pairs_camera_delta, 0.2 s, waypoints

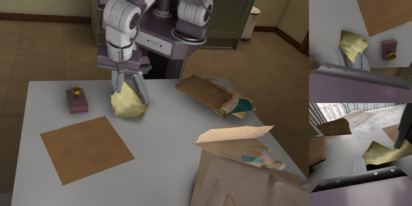R -29 -11 901, 36 92 -18, -84 23 -50, 0. L -113 -46 825, -15 58 80, -98 -17 -7, 2. Camera 559, 16 -78 -61

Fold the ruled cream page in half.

R: position x=-1 y=+2 z=+2 rotation rx=+0.5 ry=-0.1 rz=+0.3 | L: position x=+8 y=-1 z=+0 rotation rx=-1.0 ry=-3.5 rz=+5.9 grip=-1
